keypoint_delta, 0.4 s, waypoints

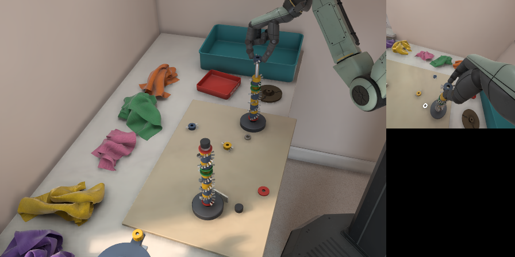R 176 653 1043, -18 94 -30, -87 -1 49, 13, tips 20 33 149, 21 75 150, 9 54 77, -13 52 68. Camera 960, -3 68 73, 100 5 0

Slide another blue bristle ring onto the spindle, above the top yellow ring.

R500519499489500507512500495t501508499i501493498m500500500r500500500
